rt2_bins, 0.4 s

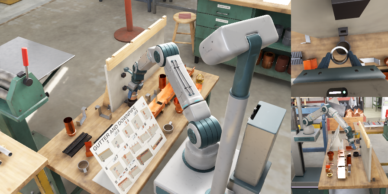R 659 -291 110, 31 2 -95, 4 -100 -1, 58. Base. Camera -221 768 1211, 46 -62 -64, -82 -57 -4

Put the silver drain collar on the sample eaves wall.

0 138 118 110 130 128 128 141 128 128 128
